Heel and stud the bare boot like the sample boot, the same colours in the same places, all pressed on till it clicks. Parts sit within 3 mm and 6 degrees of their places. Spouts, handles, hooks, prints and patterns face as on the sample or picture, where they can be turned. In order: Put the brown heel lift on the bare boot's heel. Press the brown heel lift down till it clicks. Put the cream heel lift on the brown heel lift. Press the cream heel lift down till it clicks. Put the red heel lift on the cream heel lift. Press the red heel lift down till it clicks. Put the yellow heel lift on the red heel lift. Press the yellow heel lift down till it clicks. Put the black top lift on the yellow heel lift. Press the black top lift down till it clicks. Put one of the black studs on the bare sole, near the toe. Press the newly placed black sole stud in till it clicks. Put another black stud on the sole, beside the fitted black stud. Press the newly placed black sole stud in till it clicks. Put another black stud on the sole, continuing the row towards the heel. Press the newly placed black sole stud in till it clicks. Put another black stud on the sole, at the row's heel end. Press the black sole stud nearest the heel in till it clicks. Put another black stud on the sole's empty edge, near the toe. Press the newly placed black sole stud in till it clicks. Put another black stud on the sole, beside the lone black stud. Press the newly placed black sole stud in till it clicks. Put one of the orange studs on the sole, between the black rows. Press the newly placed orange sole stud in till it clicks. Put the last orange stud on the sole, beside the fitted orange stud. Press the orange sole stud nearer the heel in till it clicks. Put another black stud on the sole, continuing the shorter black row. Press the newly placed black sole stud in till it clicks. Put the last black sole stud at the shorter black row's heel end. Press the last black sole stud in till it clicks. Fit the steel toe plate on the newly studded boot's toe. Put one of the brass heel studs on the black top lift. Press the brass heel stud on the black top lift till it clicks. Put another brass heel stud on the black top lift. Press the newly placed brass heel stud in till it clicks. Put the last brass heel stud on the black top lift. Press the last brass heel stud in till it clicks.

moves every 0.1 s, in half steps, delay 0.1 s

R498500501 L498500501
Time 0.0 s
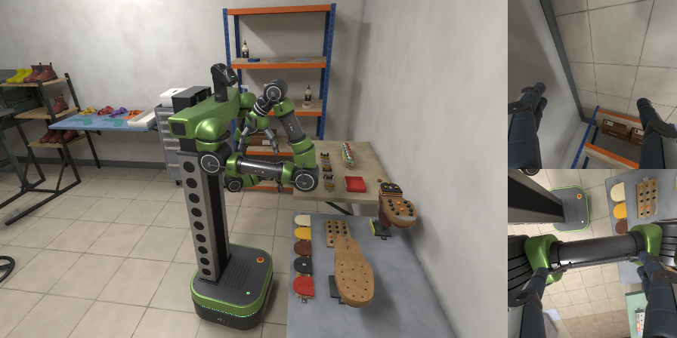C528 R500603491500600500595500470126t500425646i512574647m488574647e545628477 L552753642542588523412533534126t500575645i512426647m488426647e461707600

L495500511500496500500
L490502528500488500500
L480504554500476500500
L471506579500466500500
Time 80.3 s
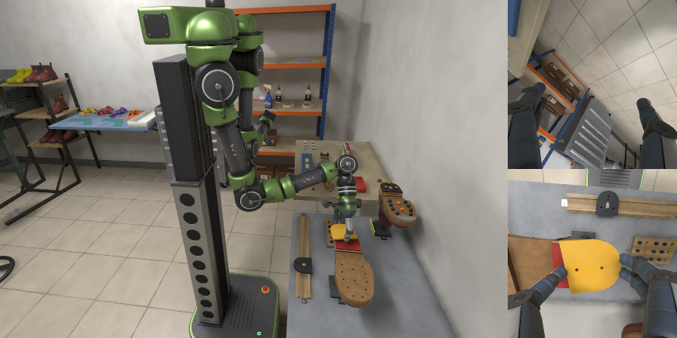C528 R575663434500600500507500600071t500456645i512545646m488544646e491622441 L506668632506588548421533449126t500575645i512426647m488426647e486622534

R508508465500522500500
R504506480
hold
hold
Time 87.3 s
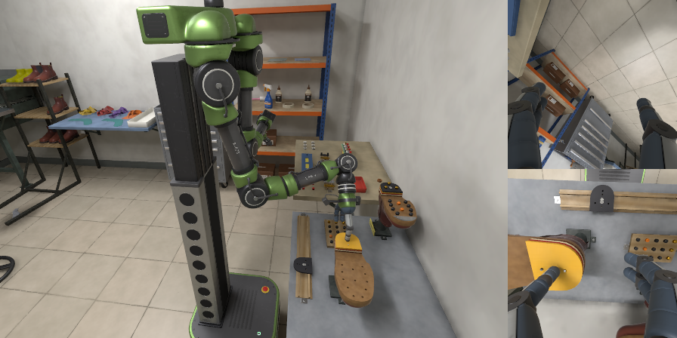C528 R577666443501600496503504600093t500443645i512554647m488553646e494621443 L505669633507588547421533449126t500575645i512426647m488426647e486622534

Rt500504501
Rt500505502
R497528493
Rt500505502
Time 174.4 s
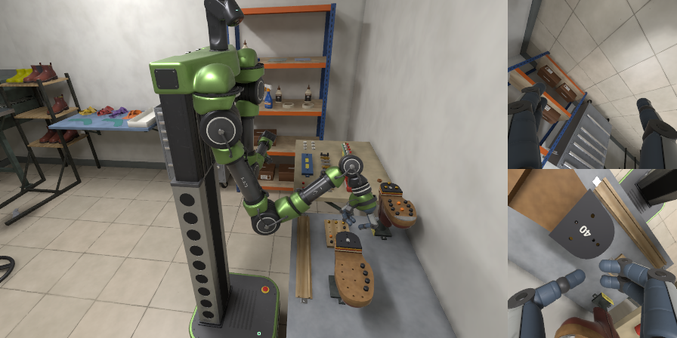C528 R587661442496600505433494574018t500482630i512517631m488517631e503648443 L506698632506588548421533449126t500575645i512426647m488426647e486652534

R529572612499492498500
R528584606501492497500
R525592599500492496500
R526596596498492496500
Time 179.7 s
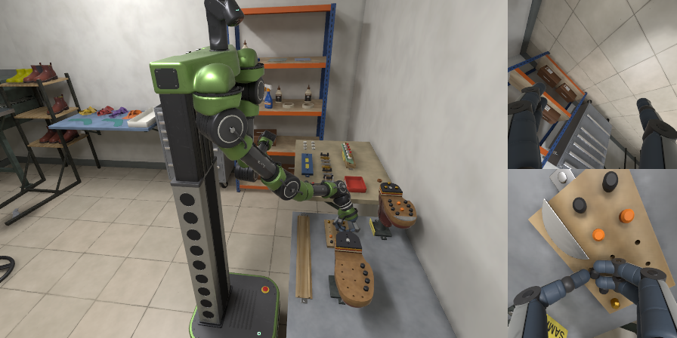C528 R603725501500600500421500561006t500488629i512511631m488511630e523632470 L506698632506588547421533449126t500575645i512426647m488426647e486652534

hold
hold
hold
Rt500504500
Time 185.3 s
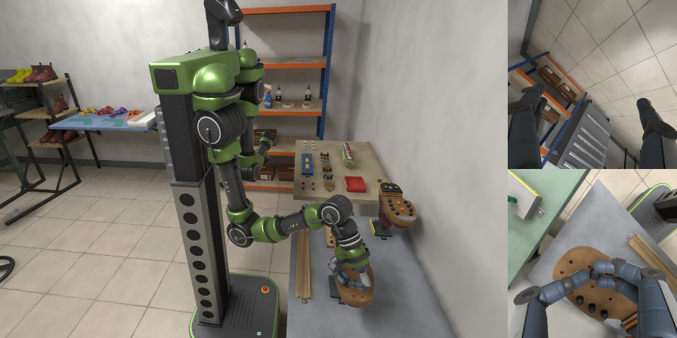C528 R561664381500600500439500580005t500489629i512510631m488511630e486652431 L506698632506588548421533449126t500575645i512426647m488426647e486652534

hold
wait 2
R501502493
R504506489
R504510489
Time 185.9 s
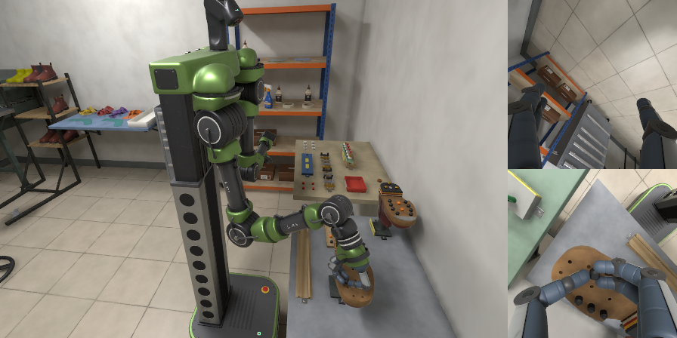C528 R561664380500600500439500580005t500489629i512510631m488511630e486652431 L506698632506588548421533449126t500575645i512426647m488426647e486652534

R501510493
R498508496
R497506499
R498506501
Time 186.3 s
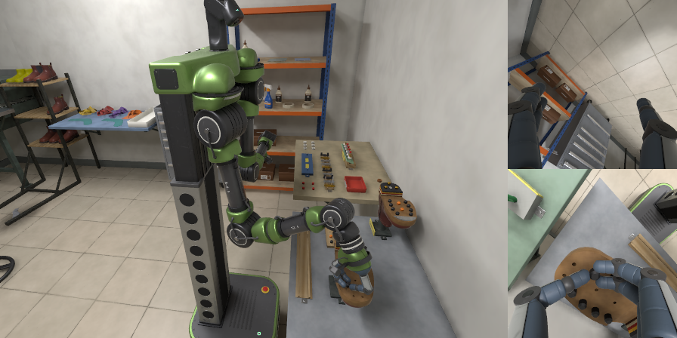C528 R561666379500600500439500580005t500489629i512510631m488511630e486652431 L506698632506588548421533449126t500575645i512426647m488426647e486652534

hold
R498504501
hold
hold
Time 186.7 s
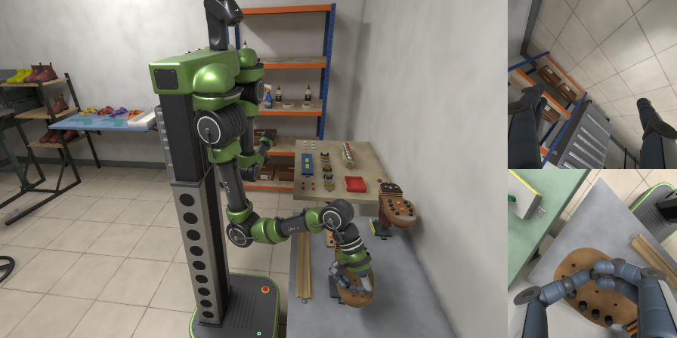C528 R561667379500600500439500580005t500489629i512510630m488511630e485652431 L506698632506588548421533449126t500575645i512426647m488426647e486652534

hold
hold
R496500502t500501500i500499500
R496502502t500501500i500501500m500501500
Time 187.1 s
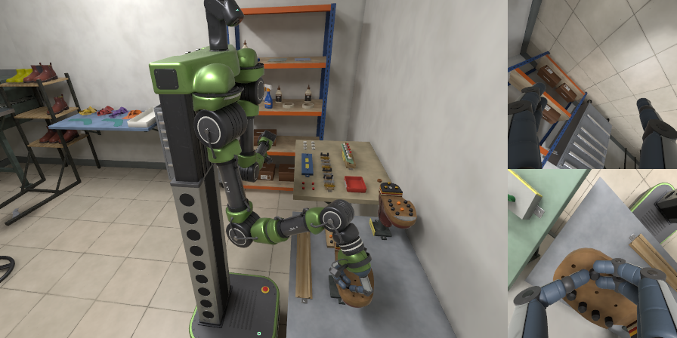C528 R561667379500600500439500580005t500488629i512510630m488511630e485652431 L506698632506588548421533449126t500575645i512426647m488426647e486652534

Rt500498500i500502500m500502500
Rt500497500i500503500m500503500
R498500501t500495500i500504500m500504500
R497498499i500504500m500504500
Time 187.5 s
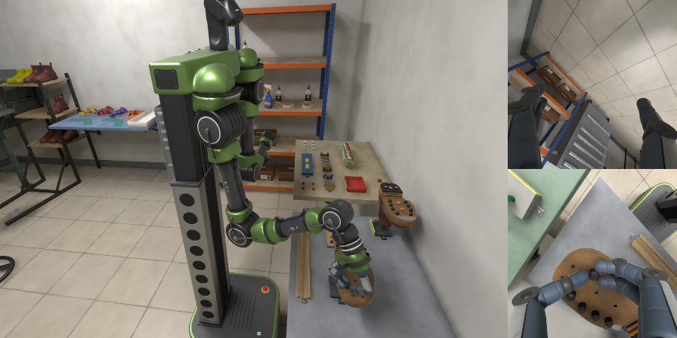C528 R561667379500600500439500580008t500487629i512512631m488513630e485652431 L506698632506588548421533449126t500575645i512426647m488426647e486652534

R497494499t500496501
R498490501t500495501i500505500m500503500
R494476507507500506500t500494500i500505500m500504500
R489466514516500510500t500496500
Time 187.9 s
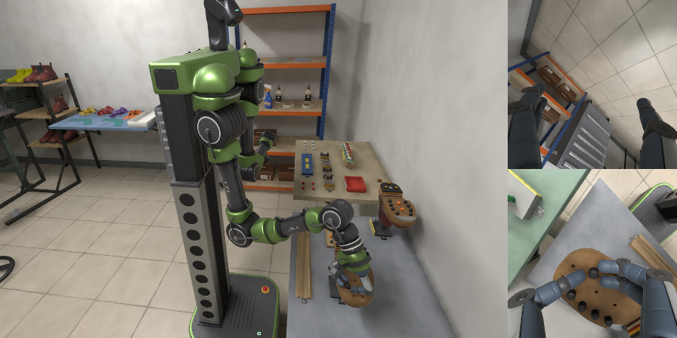C528 R561666380499600501440499580019t500481629i512517631m488517630e486652431 L506698632506588548421533449126t500575645i512426647m488426647e486652534

R482468522524500517500i500503500
R479476526528500522500
R482492522525500519500
R488500512518500514500
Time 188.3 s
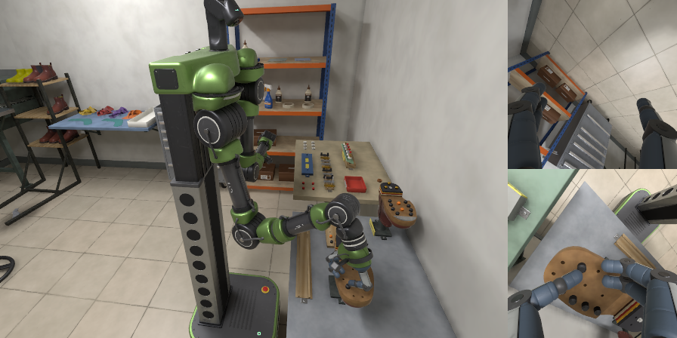C528 R558662384489598515441482578024t500479629i512520631m488519630e492651427 L506698632506588548421533449126t500575645i512426647m488426647e486652534

R495508504511500508500
R497512499
R501522497503500501500
R502530495
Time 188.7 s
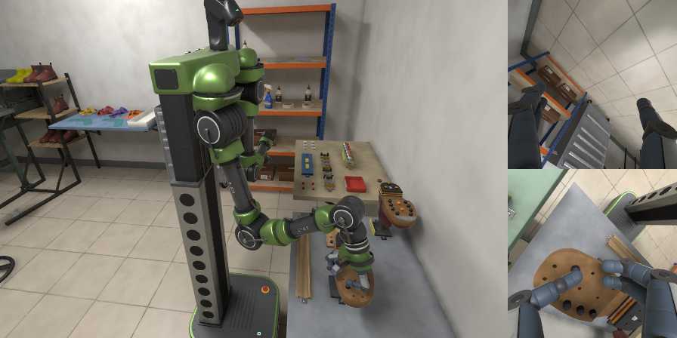C528 R558663384485597519441476577023t500480629i512520631m488519630e493650426 L506698632506588548421533449126t500575645i512426647m488426647e486652534

R502538495
R500542496t500496504
R499538498t500493506
Rt500489509
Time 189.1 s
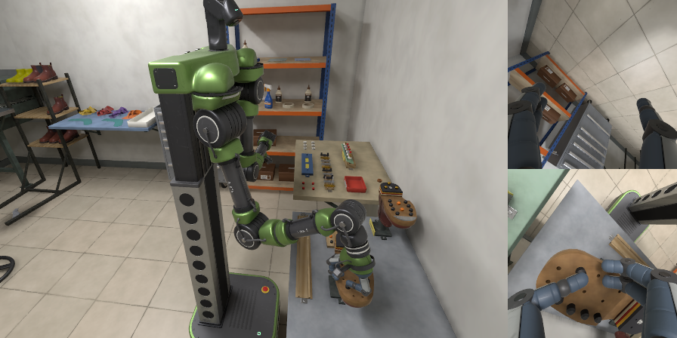C528 R559666383487598518441478578015t500488622i512520631m488519630e493650426 L506698632507588547421533449126t500575645i512426647m488426647e486652534

Rt500486511
Rt500483513
Rt500481514
Rt500479515
R492518506t500477515
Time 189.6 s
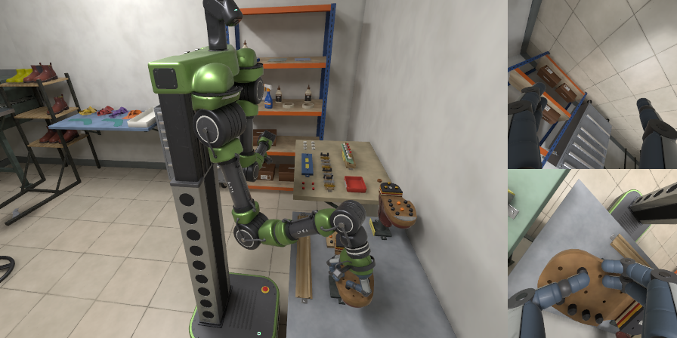C528 R559666383487598517441479578015t500488622i512520631m488519630e493650426 L506699632507588547421533449126t500575645i512426647m488426647e486652534

R491500509t500476515
R489488510497500499500t500476514
R491484509486500489500t500478511
R495480509480498485500t500497502i500499499m500499500
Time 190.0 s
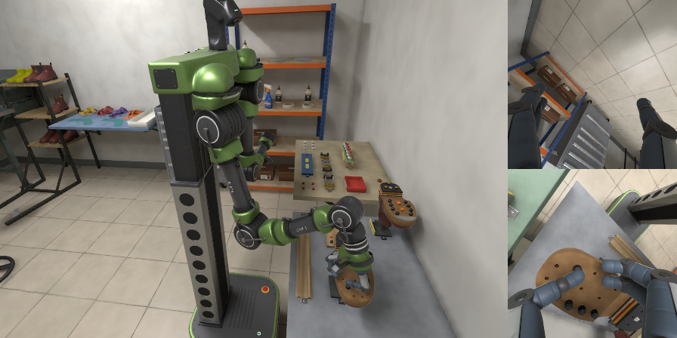C528 R558662384489598515441481578025t500478632i512520631m488519630e491651427 L506698632506588547421533449126t500575645i512426647m488426647e486653534

R500472509t500505497i500498499m500498500
R508468527493496494500t500512494
R519470555496492497500i500498500
R530480587499488498500t500502499i500498500m500499500
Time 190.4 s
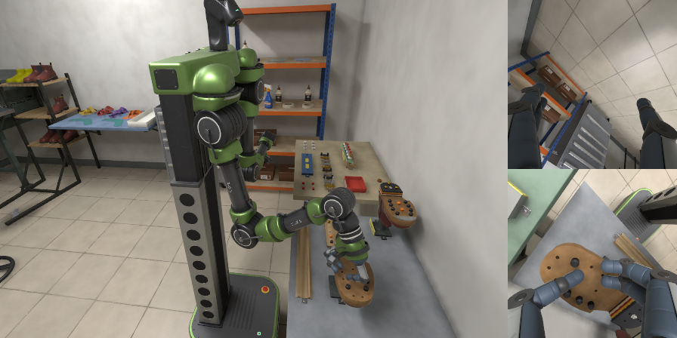C528 R559658388494599508438490578018t500483629i512518630m488518630e490651429 L506698632506588548421533449126t500575645i512426647m488426647e486652534

R538488613499486498500t500501499i500499500m500499500
R543494623499484498500t500499501i500499501
R546496629498482496500
R546498629499482498500
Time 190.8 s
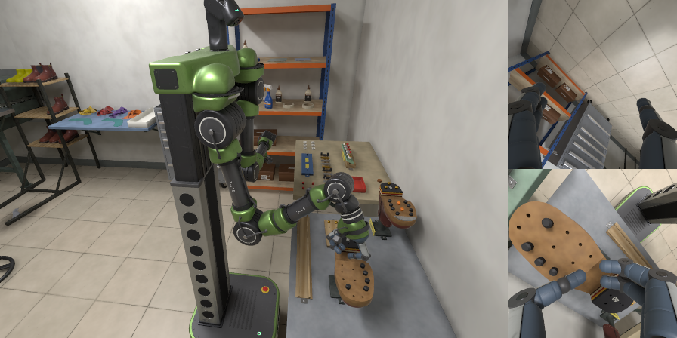C528 R566657407494600506431492572017t500483629i512517631m488517630e491651434 L506698632506588548421533449126t500575645i512426647m488426647e486652534

R544498630501482497500
R544500630501484497500
R544500630501484497500
R546504629500484496500
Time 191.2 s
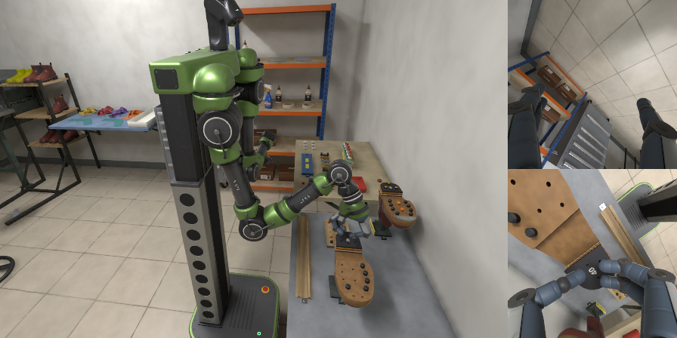C528 R574657428495600505425493565017t500483630i512517631m488517630e494651438 L506698632506588548421533449126t500575645i512426647m488426647e486652534

R545510627500482496500
R545522627500482496500
R543534623499482498500
R543548619499484498500
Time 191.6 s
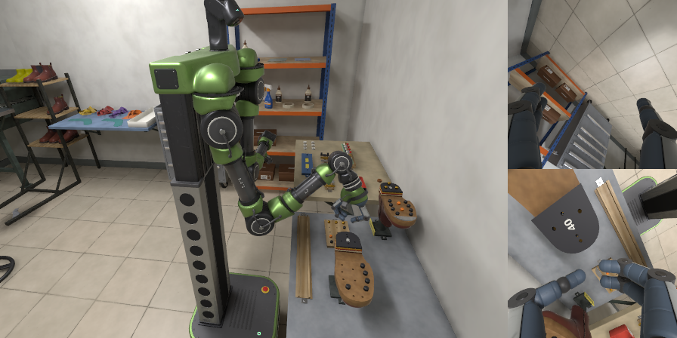C528 R582660449496600503418495557017t500483630i512517631m488517630e499650444 L506698632506588548421533449126t500575645i512426647m488426647e486652534

R540562612499484498500
R537574606501484497500
R534584599501482497500
R532590595500482496500
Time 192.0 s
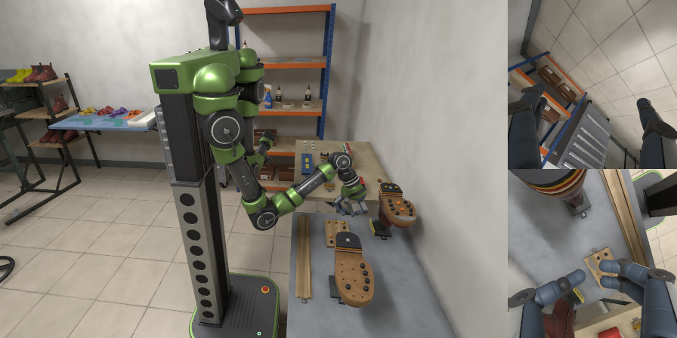C528 R589671468496600502413495549017t500483630i512517631m488517630e501648449 L506698632506588547421533449126t500575645i512426647m488426647e486652534

R532594591500482496500
R531596589500482496500
R531596589501484497500
R531598589501484497500
